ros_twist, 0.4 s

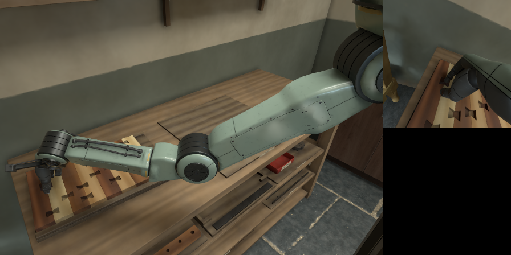R 749 464 64, 13 24 -96, 95 -32 5, 8, tips 19 37 149, 21 75 150, 8 52 89, -13 48 80. Base. Camera 38 557 649, 56 -61 -56, -74 -67 0

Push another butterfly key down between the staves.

twist: {linear: {x: -0.002, y: -0.005, z: 0.024}, angular: {x: 0.00, y: 0.00, z: 0.00}}
gripper: {position: 0.008}
thumb: {thumb_x: 0.000, thumb_y: 0.000, thumb_z: 0.000}
index: {index_x: 0.000, index_y: 0.000, index_z: 0.000}
middle: {middle_x: 0.000, middle_y: 0.000, middle_z: 0.000}
ring: {ring_x: 0.000, ring_y: 0.000, ring_z: 0.000}
cmd_vel: {linear: {x: 0.000, y: 0.000}, angular: {z: 0.000}}
